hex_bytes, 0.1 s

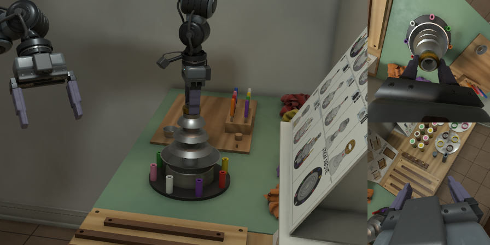R -248 364 870, 31 77 -56, -88 0 -48, 94. L 35 486 1260, 0 100 0, -16 0 99, 49. Camera 1561, 1 39 92, 100 -2 0

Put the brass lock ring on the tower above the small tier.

8008008008008008000008008008007FD7FE6A05F1
